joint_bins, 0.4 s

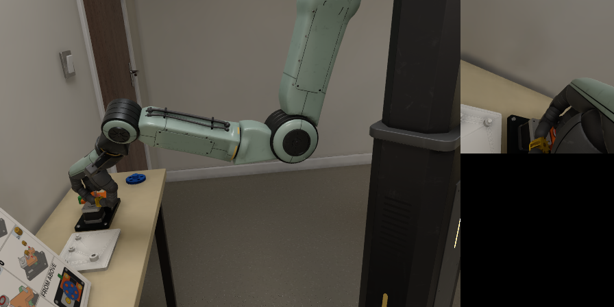R joints -55 8 100 -29 -77 30, 464 383 913, 12 -13 -98, 93 35 7, 6, tips 23 37 129, 24 71 131, 8 54 76, -13 52 67. Torso joints 750. Base. Camera -307 644 1313, 69 -62 -36, -68 -73 -6

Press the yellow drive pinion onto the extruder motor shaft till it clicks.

151 138 119 155 147 83 0 128 129 128 128 127 128 128 128 128 128 128 128 128 128 128 128
